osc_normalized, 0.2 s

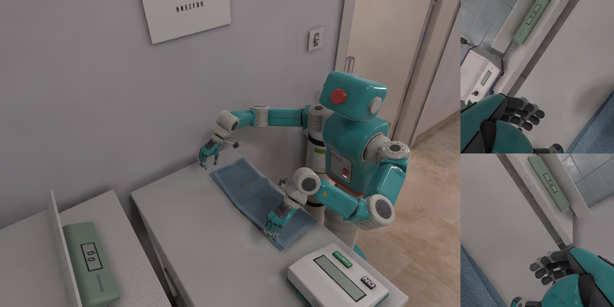R 485 -242 906, 10 0 -100, 100 0 10, 30, tips 10 11 82, 14 51 83, 3 51 83, -8 51 81, -19 53 72. L 485 103 906, 10 0 -100, -100 1 -10, 30, tips 10 -11 82, 14 -51 83, 3 -51 83, -8 -52 80, -19 -53 72. Camera 821 489 1573, -39 -68 -62, -83 55 -8

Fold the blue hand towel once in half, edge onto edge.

[-0.054, 0.019, -0.092, 0.000, 0.002, -0.062, 0.06, 0.000, 0.000, 0.000, 0.000, 0.000, 0.000, 0.000, 0.000, 0.000, 0.000, 0.000, 0.000, 0.000, 0.000, 0.000, -0.039, 0.007, -0.097, 0.001, 0.002, 0.056, 0.05, 0.000, 0.000, 0.000, 0.000, 0.000, 0.000, 0.000, 0.000, 0.000, 0.000, 0.000, 0.000, 0.000, 0.000, 0.000]
